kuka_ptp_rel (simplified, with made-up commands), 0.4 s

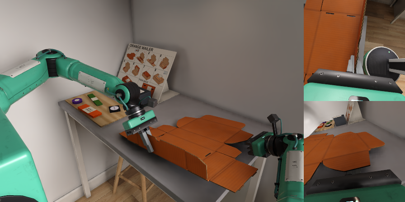R joints 66 25 -58 45 -55 69 -82, 809 -147 28, 14 91 -40, 99 -16 0, 0. L joints 96 39 -103 115 -78 48 -21, 509 25 65, 0 -56 -83, -100 2 0, 3. Torso joints 512. Base. Camera 122 -395 525, 62 65 -44, 72 -69 -2

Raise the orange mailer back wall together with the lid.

R: PTP_REL {A1 2.87, A2 2.38, A3 -0.82, A4 7.03, A5 -0.39, A6 2.56, A7 5.45}
L: PTP_REL {A1 0.07, A2 -4.97, A3 -5.39, A4 -1.77, A5 -6.49, A6 1.77, A7 5.33}
L: GRIP(0.3)
SET_torso({t1 0.8})
